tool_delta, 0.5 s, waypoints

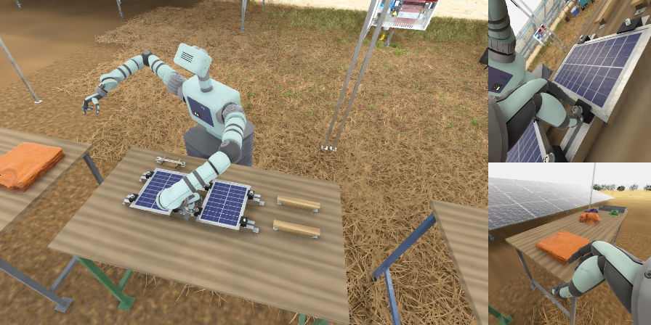R -838 776 1177, 4 71 -70, -100 1 -6, 35, tips 13 7 105, 13 71 105, 5 36 62. L -184 887 622, 2 100 4, -54 5 -84, 12, tips 13 -22 105, 13 -57 105, 5 -37 62. Base. Camera 966, 2 70 72, 100 -3 0

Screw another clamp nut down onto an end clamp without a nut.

R500499500500500500501i500500500m500500500 L501500500499494383499t500500500i500501500m500501500 B500500500
